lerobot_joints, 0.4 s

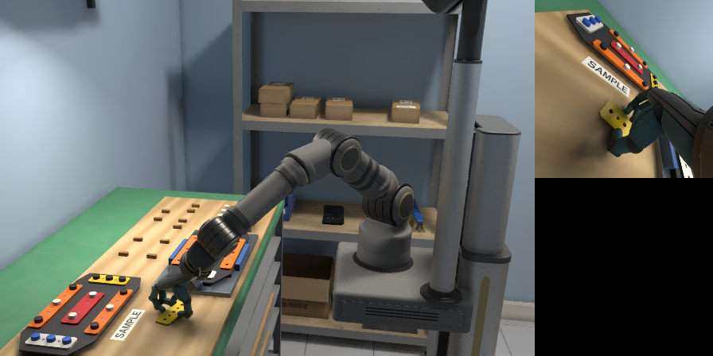R joints -54 46 -10 75 -36 48 86, 497 352 12, 0 0 -100, 96 -27 0, 18, tips 14 17 90, 14 59 92, 5 36 62. Torso joints 496. Base. Camera 155 1283 608, 15 -94 -30, -99 -16 1
{"j1.pos": -54.2, "j2.pos": 45.7, "j3.pos": -9.6, "j4.pos": 74.8, "j5.pos": -35.9, "j6.pos": 48.4, "j7.pos": 85.7, "grip.pos": 23, "thumb_x.pos": 13.7, "thumb_y.pos": 17.1, "thumb_z.pos": 90.4, "index_x.pos": 13.9, "index_y.pos": 59.4, "index_z.pos": 91.8, "middle_x.pos": 5.2, "middle_y.pos": 36.3, "middle_z.pos": 62.4, "t1.pos": 496.0, "forward.pos": 0.0, "left.pos": 0.0, "turn_left.pos": 0.0}

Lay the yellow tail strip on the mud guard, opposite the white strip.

{"j1.pos": -54.2, "j2.pos": 45.7, "j3.pos": -9.6, "j4.pos": 74.8, "j5.pos": -35.9, "j6.pos": 48.4, "j7.pos": 85.7, "grip.pos": 3, "thumb_x.pos": 13.7, "thumb_y.pos": 21.7, "thumb_z.pos": 90.1, "index_x.pos": 15.0, "index_y.pos": 54.9, "index_z.pos": 90.5, "middle_x.pos": 5.2, "middle_y.pos": 36.3, "middle_z.pos": 59.4, "t1.pos": 495.9, "forward.pos": 0.0, "left.pos": -0.2, "turn_left.pos": 0.0}
